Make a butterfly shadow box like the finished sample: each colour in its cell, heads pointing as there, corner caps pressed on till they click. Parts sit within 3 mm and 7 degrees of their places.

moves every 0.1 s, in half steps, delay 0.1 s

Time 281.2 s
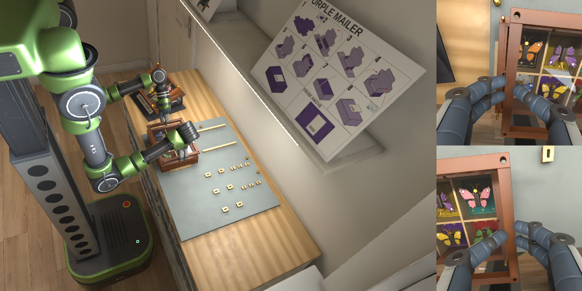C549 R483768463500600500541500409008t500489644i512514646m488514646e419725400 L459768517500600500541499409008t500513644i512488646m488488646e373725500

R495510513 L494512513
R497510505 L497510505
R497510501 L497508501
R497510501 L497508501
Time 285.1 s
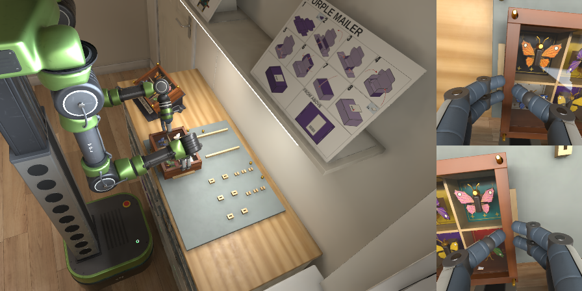C549 R487777456501600500542500409008t500486645i512512645m488512646e418725399 L462778510500600500541500409008t500512644i512486646m488487646e373725500

R499498493
hold
hold
hold
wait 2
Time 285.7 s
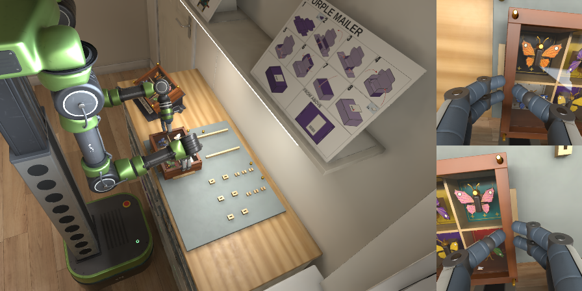C549 R487777456501600500541499409008t500487645i512512645m488512646e418725399 L463778509500600500541500409008t500512644i512487646m488487646e373725500

Rt500518492i500489495m500488495 Lt500487494i500515494m500515494
Rt500508497i500495498m500495498 Lt500494498i500506498m500506498
Rt500499500i500501500m500501500 Lt500501500i500499500m500499500
Rt500498500i500502500m500502500 Lt500502500i500498500m500498500
Rt500497500i500503500m500503500 Lt500503500i500497500m500497500
Rt500497500i500504500m500504500 Lt500503500i500497500m500497500
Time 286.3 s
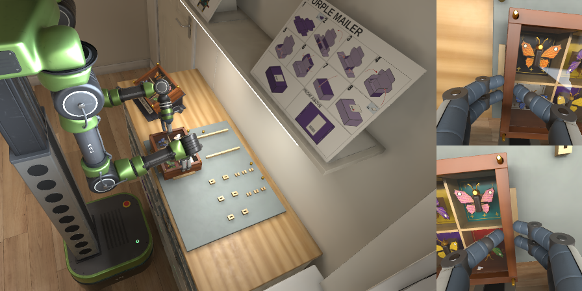C549 R487777455501600500541499409013t500484645i512514646m488514646e418725399 L463778509500600500541499409013t500514645i512485646m488485646e373725500

Ri500503500m500503500 Lt500503500
R498500499t500498500 Lt500503500i500499500
Ri500501500m500502500
Rt500499500i500502500 Lt500502500
Rt500499500
hold
